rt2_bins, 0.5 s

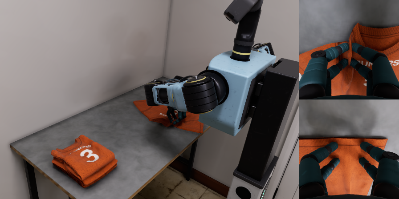R 351 -516 17, 0 0 -100, -100 -1 0, 41, tips 18 -29 131, 19 29 131, -19 29 131, -19 -29 131. L 360 -165 26, 0 1 -100, 100 0 0, 0, tips 19 9 129, 19 -7 129, -19 -8 129, -19 8 129. Base. Camera -219 893 747, 52 -72 -45, -79 -61 8

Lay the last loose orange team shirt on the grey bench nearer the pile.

0 128 128 126 128 128 128 214 128 137 125 128 116 125 128 115 125 128 140 125 128 128 128 128 128 128 255 128 128 128 128 128 128 128 128 128 128 128 128 128 128 128
